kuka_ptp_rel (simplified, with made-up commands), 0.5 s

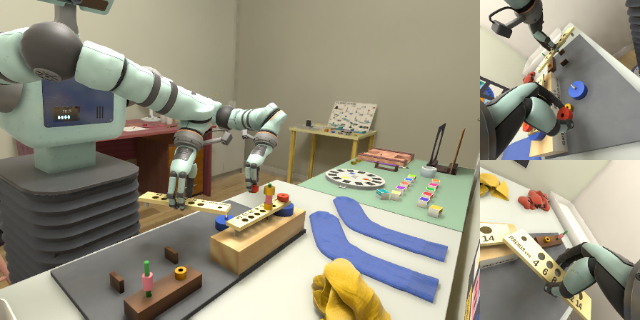R joints 111 16 -100 78 -134 122 -71, 502 3 123, 0 0 -100, 36 -93 0, 33, tips 13 16 104, 20 61 105, 5 61 105. L joints 51 58 -33 90 119 -85 -21, 532 231 101, 0 -1 -100, -26 97 -1, 13, tips 13 -22 104, 14 -56 105, 5 -38 53. Torso joints 214. Camera 923 -402 369, -55 80 -25, 82 58 4

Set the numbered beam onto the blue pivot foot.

R: PTP_REL {A1 -0.17, A2 3.68, A3 0.98, A4 14.19, A5 -9.07, A6 -17.20, A7 -12.93}
R: GRIP(18.2)
L: PTP_REL {A1 -0.05, A2 -0.19, A3 -0.03, A4 -0.46, A5 0.02, A6 -0.04, A7 -0.35}
L: GRIP(0.0)
SET_torso({t1 1.4})
